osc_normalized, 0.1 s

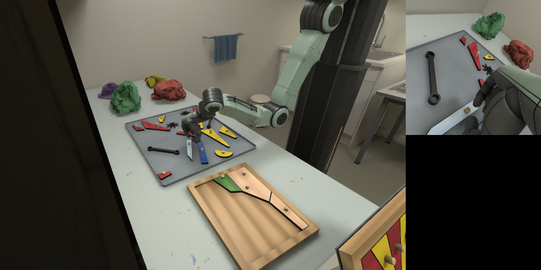R 578 -157 53, 0 -2 -100, 6 -100 2, 9, tips 23 36 128, 24 77 130, 8 52 90, -13 48 79. Base. Camera 940 547 566, -44 -73 -53, -85 52 -2

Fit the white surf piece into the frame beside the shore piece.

[-0.003, -0.043, -0.018, 0.000, 0.003, -0.030, 0.84, 0.000, 0.000, 0.000, 0.000, 0.000, 0.000, 0.000, 0.000, 0.000, 0.000, 0.000, 0.000, 0.000, 0.000, 0.000]
